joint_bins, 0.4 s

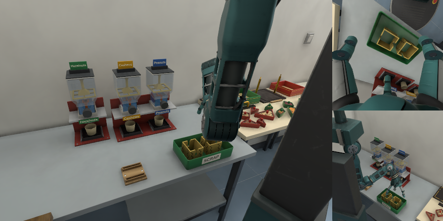R joints 50 -5 121 -35 -94 -127, 219 -264 193, 0 0 -100, 38 93 0, 148, tips 0 -83 153, 73 42 153, -73 42 153. Torso joints 798. Base. Camera -94 402 611, 60 -64 -49, -71 -70 4

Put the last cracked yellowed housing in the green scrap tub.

128 131 137 127 118 121 255 128 128 128 128 128 128 128 128 128 128 128 128 128
